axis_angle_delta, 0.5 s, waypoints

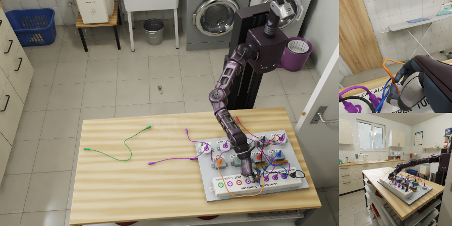R 702 -367 88, 53 56 -63, 72 -70 -1, 1, tips 14 29 90, 15 49 92, 6 36 62, -9 34 55, -18 32 50. Base. Camera 1182 -933 1427, -58 18 -79, 32 95 -3

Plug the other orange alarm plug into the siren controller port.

position: 0.1 0.0 0.0; gripper: 0.0; thumb: 0.1 0.7 -0.4; index: 0.1 -1.0 -0.5; middle: 0.0 0.0 0.0; ring: 0.0 0.0 -0.1; little: 0.0 0.1 -0.1
